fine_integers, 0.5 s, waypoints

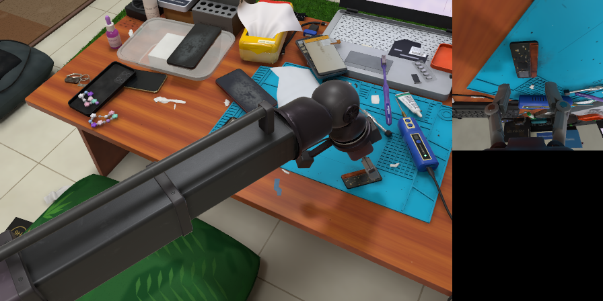R 849 -400 46, 30 -29 -91, 70 71 1, 44. Camera 292 -500 717, 52 39 -76, 52 -85 -8
84864,-40038,4616,10356,25298,-2187,4381

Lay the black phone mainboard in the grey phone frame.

84862,-40041,1466,10356,25292,-2191,4382
